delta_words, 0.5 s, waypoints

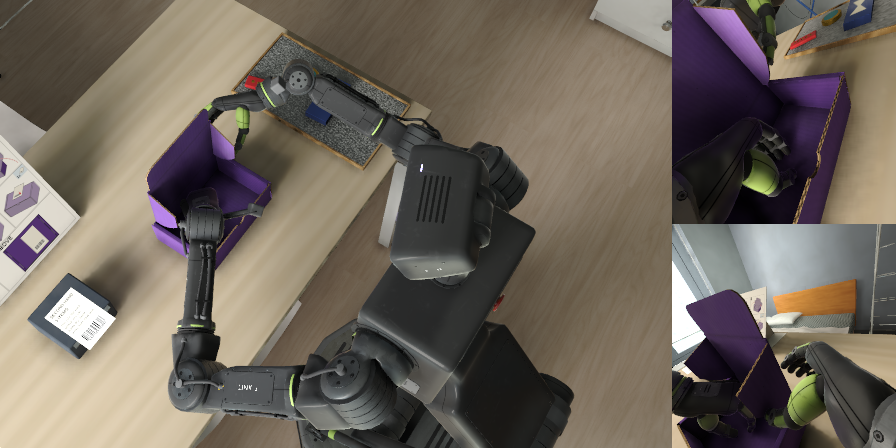R -196 1396 830, -37 57 -73, -92 -14 36, 63, tips 15 7 124, 21 85 126, 4 85 125, -12 85 122, -27 87 109. L -203 1509 705, 4 100 -1, 29 -2 -96, 21, tips 15 -29 124, 21 -64 125, 4 -65 125, -13 -65 122, -27 -68 109. Base. Camera 2306, 4 91 42, 100 -4 0

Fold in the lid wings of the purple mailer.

R left 9 near 8 tipnear 1 tipright 2 close 25t500513500i500487500m500486500r500487500l500486500 L right 1 down 7 near 2 tipnear 1 open 6t500500500i501494502m499494503r500500500l500501500
